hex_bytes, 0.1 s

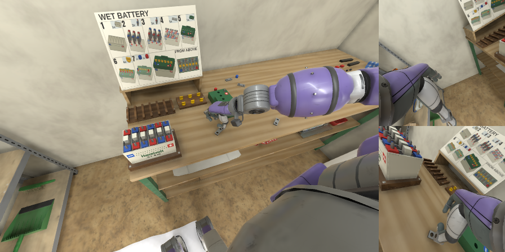R 109 452 348, 0 100 0, -70 0 71, 17, tips 17 24 106, 17 68 107, 7 44 74, -10 40 66. L -480 274 -14, 0 100 0, 46 0 -89, 96, tips 15 12 123, 21 -106 124, 4 -106 125, -13 -107 122. Base. Head -27 53. Camera 1369, 0 80 60, 100 0 0

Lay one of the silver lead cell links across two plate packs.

7A57B98958008007BFD7C8047F980D7FD809813800800800800800800800800800800800800000800800800800800800800800800800800800800800800800800
